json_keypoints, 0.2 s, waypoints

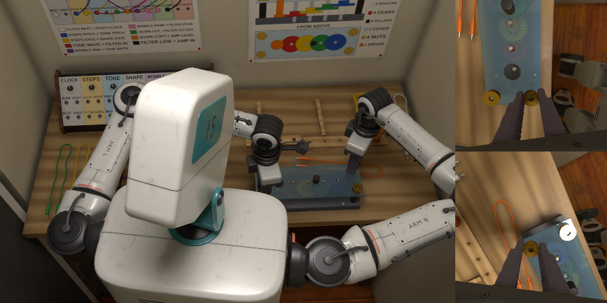R 435 -348 94, 0 0 -100, -91 42 0, 27. L 329 -113 93, 0 0 -100, -96 -29 0, 25. Base. Camera -299 -128 1178, 56 10 -82, 13 -99 -3
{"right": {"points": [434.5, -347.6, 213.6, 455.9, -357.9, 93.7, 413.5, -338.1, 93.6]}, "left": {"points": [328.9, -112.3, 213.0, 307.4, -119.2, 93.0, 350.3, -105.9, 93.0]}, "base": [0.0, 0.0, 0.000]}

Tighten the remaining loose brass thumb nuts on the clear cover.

{"right": {"points": [435.5, -346.9, 213.7, 441.7, -355.1, 93.7, 429.4, -339.4, 93.7]}, "left": {"points": [329.5, -110.2, 213.0, 319.5, -108.7, 93.0, 339.2, -112.0, 93.0]}}
